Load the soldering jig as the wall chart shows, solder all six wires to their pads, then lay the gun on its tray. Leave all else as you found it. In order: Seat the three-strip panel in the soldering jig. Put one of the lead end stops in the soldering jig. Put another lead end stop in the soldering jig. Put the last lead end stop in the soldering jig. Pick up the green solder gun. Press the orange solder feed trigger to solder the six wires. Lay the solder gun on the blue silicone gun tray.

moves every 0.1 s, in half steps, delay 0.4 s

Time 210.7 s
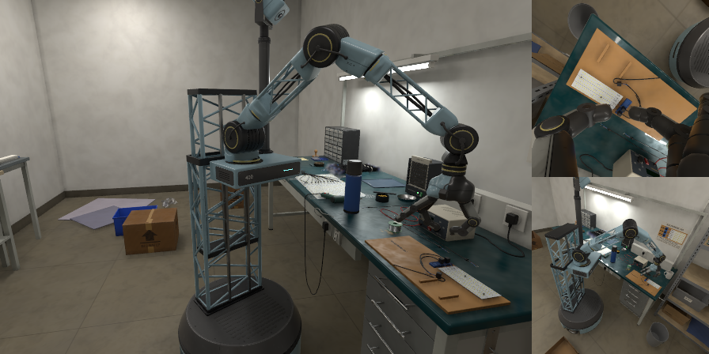C514 R633596460500600500429500571024t500475658i530625657m500523660r470624657e547460498

R500570500
R500554500e522528498
R500534500e517518501
R499516502e506508500
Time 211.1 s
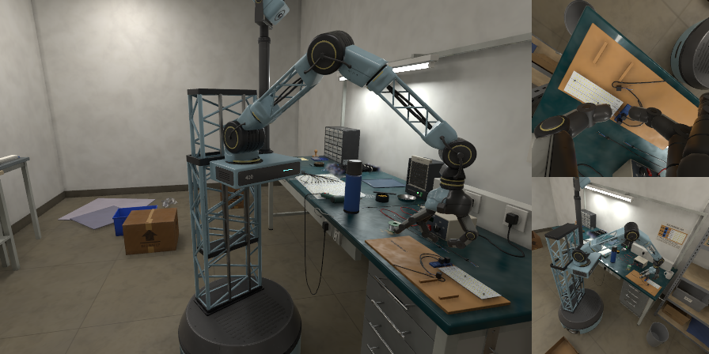C514 R633611460500600500429500571024t500475658i530625657m500523660r470624657e551467495

Re502502499
hold
hold
hold
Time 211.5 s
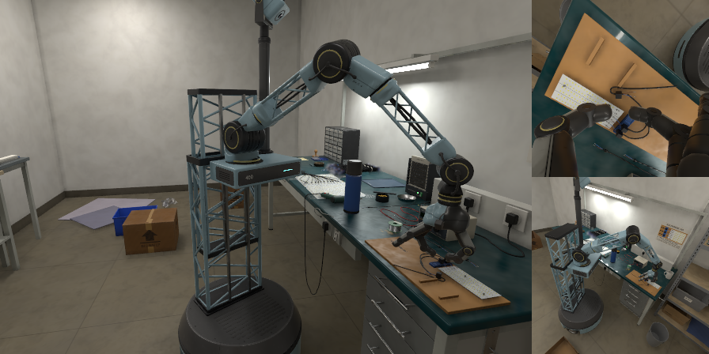C514 R633617460500600500429500571024t500475658i530625657m500523660r470624657e554471494

hold
hold
hold
hold
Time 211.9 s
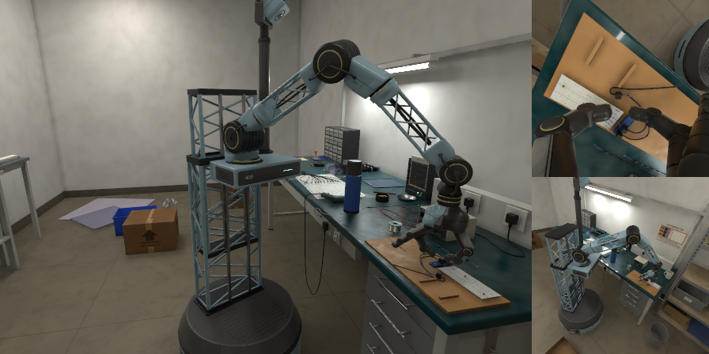C514 R633617460500600500429500571024t500475658i530625657m500523660r470624657e554471494

hold
hold
hold
hold
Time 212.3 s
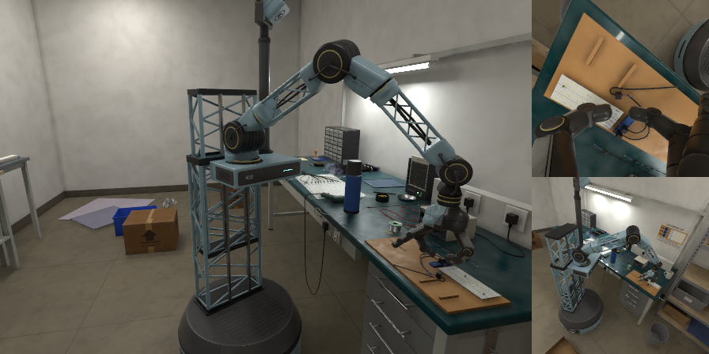C514 R633617460500600500429500571024t500475658i530625657m500523660r470624657e554471494

hold
hold
hold
hold
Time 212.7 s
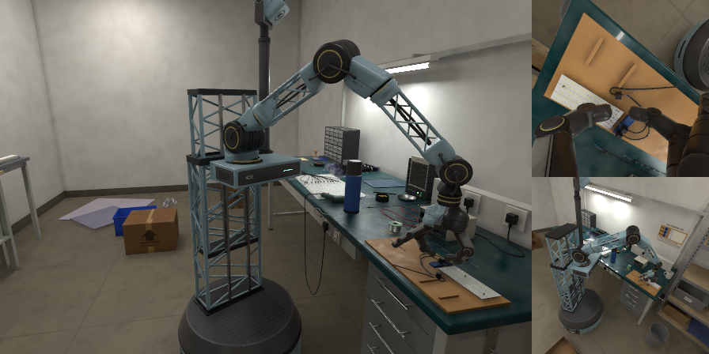C514 R633617460500600500429500571024t500475658i530625657m500523660r470624657e554471494

hold
hold
hold
hold
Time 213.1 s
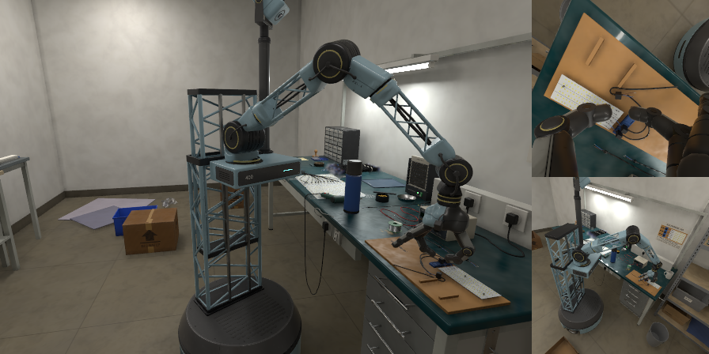C514 R633617460500600500429500571024t500475658i530625657m500523660r470624657e554471494

hold
hold
hold
hold
